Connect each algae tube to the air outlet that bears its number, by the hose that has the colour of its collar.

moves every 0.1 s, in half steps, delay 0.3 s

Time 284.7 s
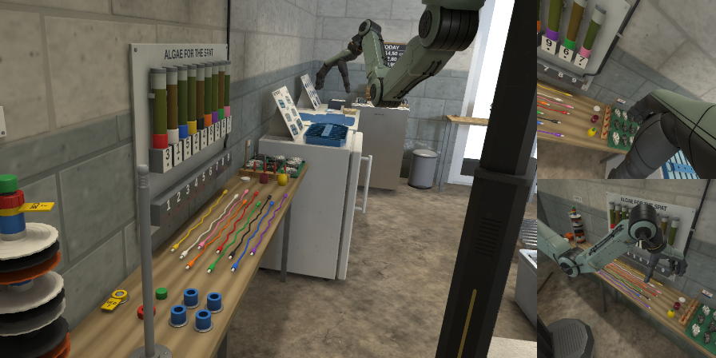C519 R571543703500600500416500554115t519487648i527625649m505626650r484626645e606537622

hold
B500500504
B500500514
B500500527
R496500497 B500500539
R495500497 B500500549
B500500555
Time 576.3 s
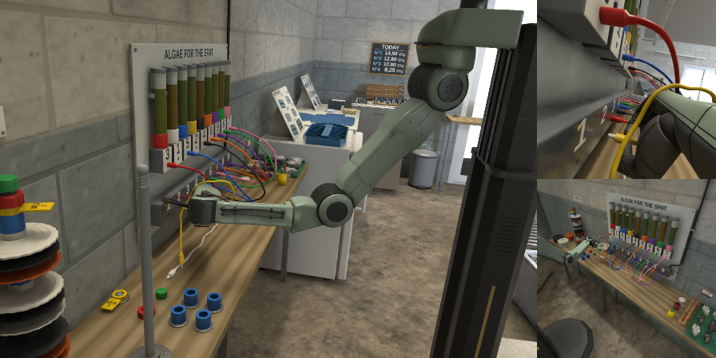C519 R450629560463573558529450581002t522539629i525566631m508554576r487552567e549601517

hold
Rt501507498i501493497
Rt501508497i501492496
Rt502509496i502491495
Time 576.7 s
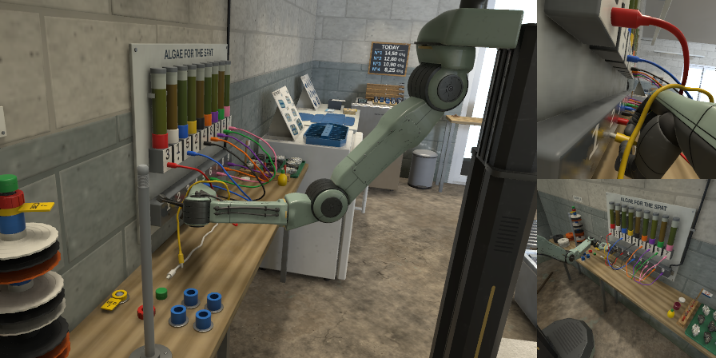C519 R446629561462572558531450581002t522539629i525566631m508554576r487552567e547599517

Rt502512494i502488493m500500501r500499501
R492500500t503520490i504481488m500500502r500499502
R488500500t504526485i505476483m500500501
R484498501498502498500i506475482r499500500
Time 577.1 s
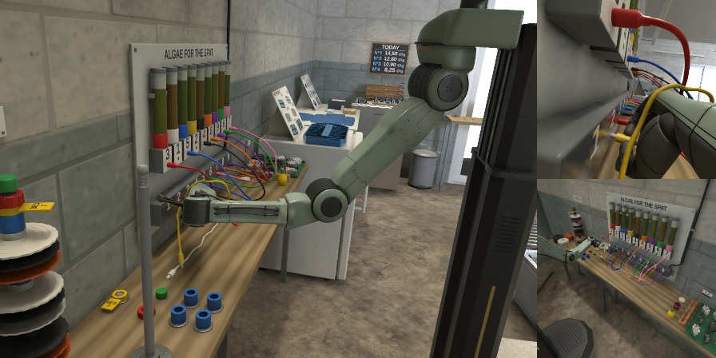C519 R446629561462572558531450581001t521540629i525567631m508554576r487552567e547599517

R481498502m500500499
R481500502497504495500t505526485
R477502503497504495500
R474502505497504495500
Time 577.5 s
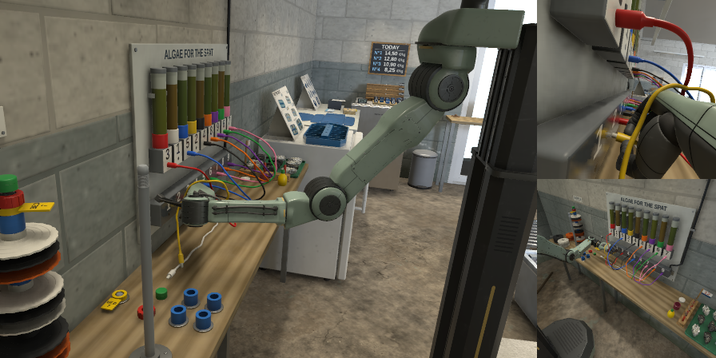C519 R445629561463572559531450581000t521541628i525567631m508554577r486551569e545597516

R472502506497502495500
hold
hold
hold
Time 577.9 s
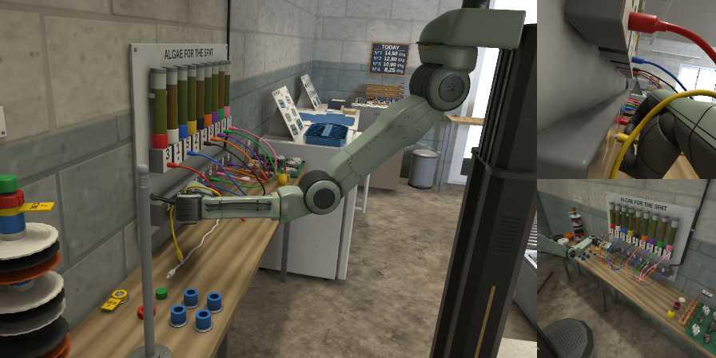C519 R444629561467574559532450581000t519542628i524567632m508554576r486551568e540593516

hold
R481504504
R478504506
hold
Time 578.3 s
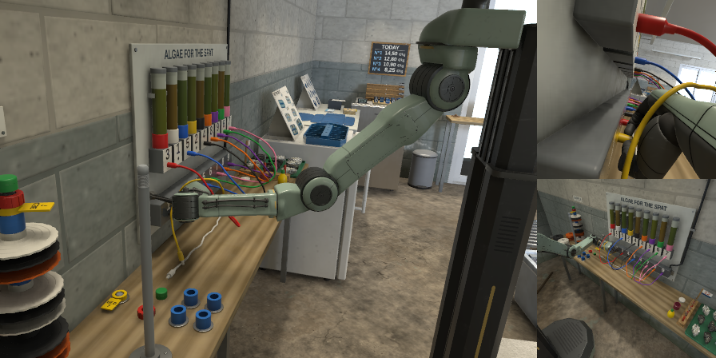C519 R443629561468575558532451581000t518542628i524568632m508554576r486551568e539591516

hold
R489504502
R498504500
R502504498
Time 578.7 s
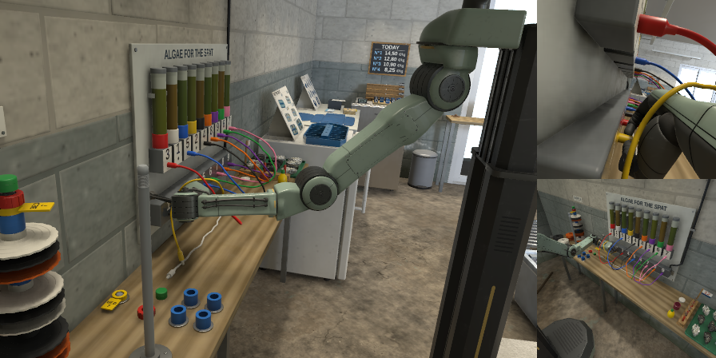C519 R443628561468575558532450581000t518542628i524568632m508554576r486551568e538591516

R504502499500502498500
hold
hold
hold
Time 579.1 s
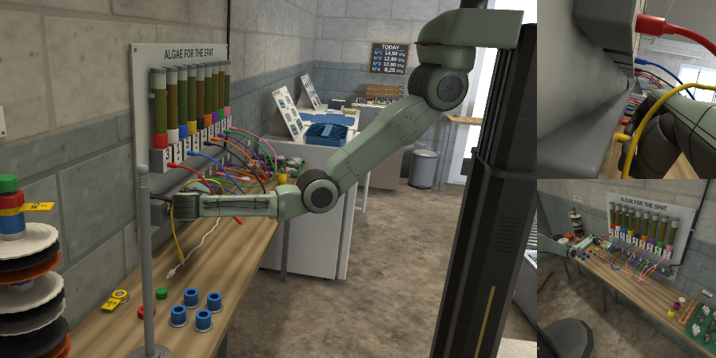C519 R443628561467575558532451581000t519542628i524567632m508554576r486551568e540593516

R498500500500500500500t505518490i504483487m500499503r501499502
Rt504503499i501500496m500498508r501498507
R500498498t503491502i499513499m500500509r501497509
R510488490500494500500t503488502i498515499m500500508r500498508
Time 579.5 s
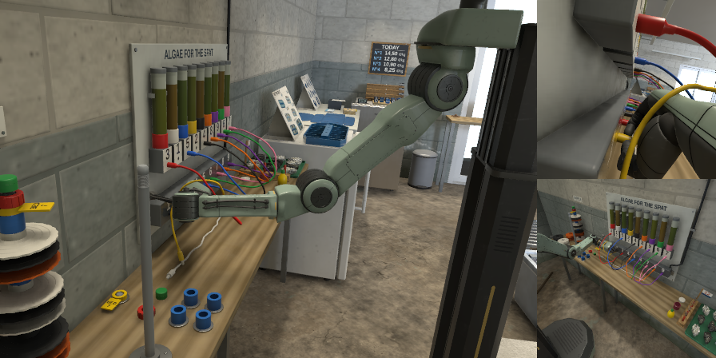C519 R443628561468575558532450581000t519541628i524567632m508554576r486551568e540592516

R523478480500488500500t501488502i498513500m500500506r500500505
R526478465500486500500t500496499i499505500
R519486449502486500500i500500501
R507498438502484500500
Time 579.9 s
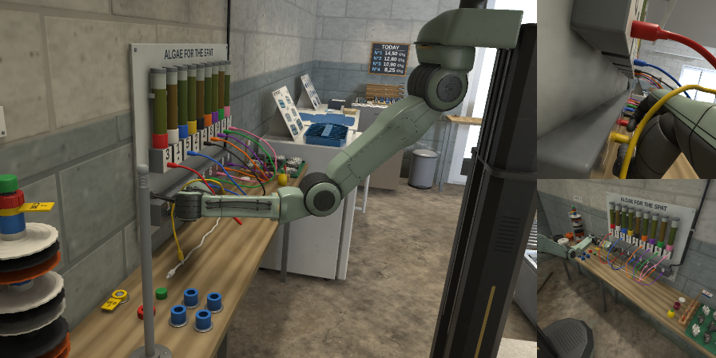C519 R445626559466575557528450582018t523530630i523582630m508552588r487548579e545597516

R500506433500484500500i500499500
R497508434496484499500
R501510437494480499500
R502508443492478498500
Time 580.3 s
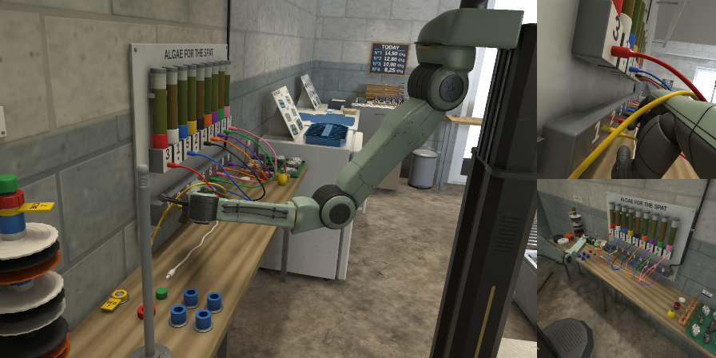C519 R447625547460575553519450585018t522530629i523582631m508552589r487549580e551602513

R502508451492478498500
R501506457490476498500
R504508462491476496500
R503506464490476498500
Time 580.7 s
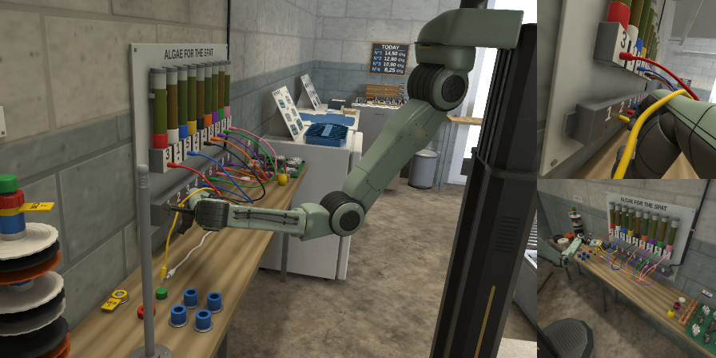C519 R447627534453577543505454589018t522530629i523582630m508552589r487549580e556605510

R503506466490478498500
R503506468490478498500
R503506468490478498500
R504506470491478496500
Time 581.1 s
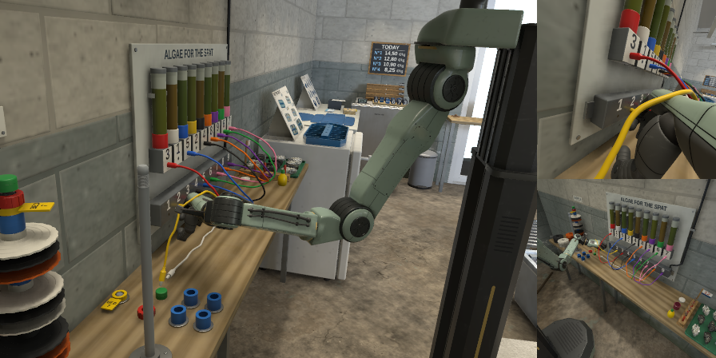C519 R448629523448581527486461591018t522530629i523582630m508552589r487549580e565610510

R501506474490480498500
R502504482494486499500
R502502492
R500500498498498500500
